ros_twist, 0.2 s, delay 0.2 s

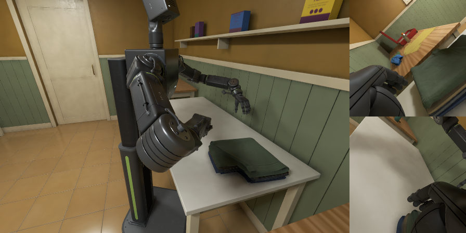R 265 -68 146, 0 15 -99, 2 99 15, 81, tips 13 -10 103, 18 88 105, 3 89 105, -11 88 103, -23 85 87. L 504 249 193, 11 -27 -96, -36 88 -30, 81, tips 13 10 103, 18 -87 104, 3 -89 105, -10 -88 102, -22 -83 88. Base. Camera 293 -731 575, -19 89 -41, 98 21 -1

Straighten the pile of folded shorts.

right_twist: {linear: {x: -0.022, y: -0.109, z: 0.003}, angular: {x: 0.04, y: -0.02, z: 0.00}}
right_gripper: {position: 0.081}
right_thumb: {thumb_x: 0.000, thumb_y: 0.000, thumb_z: 0.000}
right_index: {index_x: 0.000, index_y: 0.000, index_z: 0.000}
right_middle: {middle_x: 0.000, middle_y: 0.000, middle_z: 0.000}
right_ring: {ring_x: 0.000, ring_y: 0.000, ring_z: 0.000}
right_little: {little_x: 0.000, little_y: 0.000, little_z: 0.000}
left_twist: {linear: {x: -0.011, y: 0.025, z: 0.031}, angular: {x: 0.04, y: 0.01, z: 0.02}}
left_gripper: {position: 0.081}
left_thumb: {thumb_x: 0.000, thumb_y: 0.000, thumb_z: 0.000}
left_index: {index_x: 0.000, index_y: 0.000, index_z: 0.000}
left_middle: {middle_x: 0.000, middle_y: 0.000, middle_z: 0.000}
left_ring: {ring_x: 0.000, ring_y: 0.000, ring_z: 0.000}
left_little: {little_x: 0.000, little_y: 0.000, little_z: 0.000}
cmd_vel: {linear: {x: 0.000, y: 0.000}, angular: {z: 0.00}}
